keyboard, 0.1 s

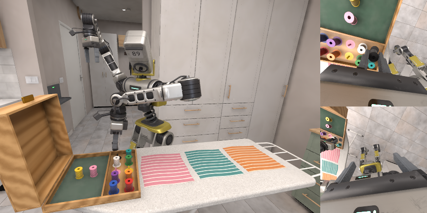R -391 -28 877, 0 100 0, -74 0 67, 110. L -197 342 594, -14 99 -3, -24 0 97, 25. Base. Camera 1310, 1 26 97, 100 -2 0

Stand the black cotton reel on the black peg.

L> d2 f2 w2 x5
